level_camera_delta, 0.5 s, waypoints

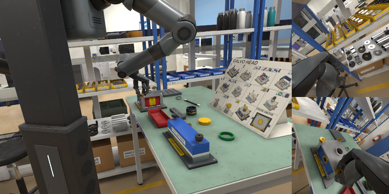R -48 270 1022, 0 100 -1, 72 0 70, 18, tips 17 30 123, 25 63 124, 6 65 124, -14 43 57. L -592 289 1116, 1 100 0, 46 -1 -89, 12, tips 16 -32 123, 25 -61 124, 6 -61 125, -13 -40 67. Base. Camera 377, -2 28 96, 100 8 0

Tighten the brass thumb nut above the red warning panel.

R500498501500487500503t500499500i500502500m500501500r500500500 L499500500t500500500i499501500m500501500r500500500 B500500500
